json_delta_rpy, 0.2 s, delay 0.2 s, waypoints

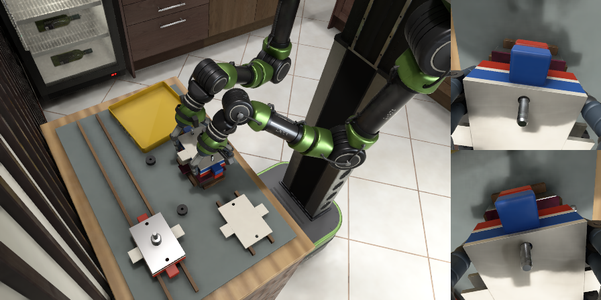R 463 -122 944, -3 9 -100, -99 11 4, 90, tips 0 -53 146, 12 53 147, -12 56 147. L 462 -22 944, -4 -9 -100, 100 5 -4, 90, tips 0 53 145, 12 -53 147, -12 -54 147. Base. Camera 784 467 1783, -37 -48 -80, -84 54 6

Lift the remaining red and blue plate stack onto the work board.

{"right": {"position": {"x": 0.5, "y": 0.1, "z": 66.4}, "rotation": {"roll": 0.0, "pitch": 0.0, "yaw": -0.1}, "grip": 0.60, "thumb": {"thumb_x": 0.0, "thumb_y": 20.2, "thumb_z": -0.7}, "index": {"index_x": 0.0, "index_y": -16.5, "index_z": 0.0}, "middle": {"middle_x": 0.0, "middle_y": -18.6, "middle_z": 0.1}}, "left": {"position": {"x": 0.4, "y": 0.0, "z": 66.0}, "rotation": {"roll": 0.1, "pitch": -0.1, "yaw": 0.2}, "grip": 0.60, "thumb": {"thumb_x": 0.0, "thumb_y": -21.3, "thumb_z": -0.8}, "index": {"index_x": 0.0, "index_y": 17.9, "index_z": 0.0}, "middle": {"middle_x": 0.0, "middle_y": 17.8, "middle_z": 0.0}}, "base": {"forward": -0.6, "left": 0.4, "turn_left": 0.0}}
